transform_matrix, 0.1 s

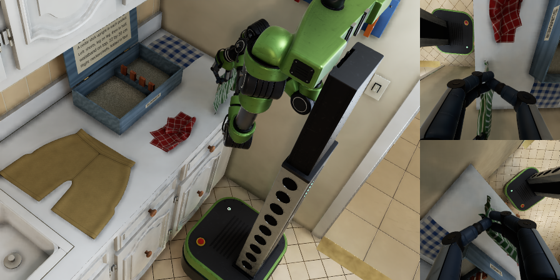R 382 -308 235, -4 -5 -100, -82 57 1, 0, tips 0 -6 142, 12 7 144, -12 7 144. L 387 -111 243, 7 0 -100, 100 0 7, 0, tips 0 3 141, 12 -2 143, -12 -4 144. Base. Camera -259 1169 1539, 28 -58 -77, -79 -59 15
right matrix: -0.567 -0.823 -0.044 0.382 -0.821 0.568 -0.050 -0.308 0.066 0.008 -0.998 0.235; gripper: 0.000; thumb: 0.000 -0.006 0.142; index: 0.012 0.007 0.144; middle: -0.012 0.007 0.144
left matrix: 0.001 0.998 0.068 0.387 1.000 -0.001 0.001 -0.111 0.001 0.068 -0.998 0.243; gripper: 0.000; thumb: 0.000 0.003 0.141; index: 0.012 -0.002 0.143; middle: -0.012 -0.004 0.144
base: 0.000 0.000 0.000

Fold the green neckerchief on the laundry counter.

right matrix: -0.561 -0.827 -0.020 0.399 -0.825 0.561 -0.064 -0.308 0.064 -0.019 -0.998 0.221; thumb: 0.000 0.008 0.135; index: 0.012 -0.005 0.139; middle: -0.012 -0.005 0.139
left matrix: 0.000 0.998 0.070 0.405 1.000 0.000 0.000 -0.110 0.000 0.070 -0.998 0.230; thumb: 0.000 -0.010 0.134; index: 0.012 0.008 0.138; middle: -0.012 0.008 0.138
